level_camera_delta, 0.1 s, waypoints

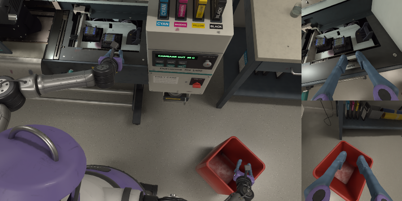R 461 1283 103, 33 64 69, 90 0 -43, 30. L -162 890 528, 6 61 79, 100 0 -8, 23. Camera 1873, -1 94 34, 100 2 0

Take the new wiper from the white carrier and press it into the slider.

R499500500501498500500 L500490500500500500477
